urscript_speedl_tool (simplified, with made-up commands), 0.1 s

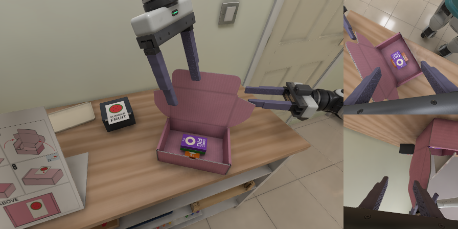R 268 324 416, -97 9 22, -22 -1 -98, 62. L 31 213 309, 29 95 -12, -57 7 -82, 98. Base. Head 6 45. Camera 499, 0 70 71, 100 0 0

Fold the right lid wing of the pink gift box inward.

right: speedl(in_tool([0.000, 0.000, 0.000, 0.00, 0.00, 0.00]), a=5)
right: rq_move(132)
left: speedl(in_tool([-0.023, -0.136, -0.065, 0.15, 0.33, -1.06]), a=5)
left: rq_move(59)
set_base([0.000, 0.000, 0.00])
set_head([0.00, 0.00])
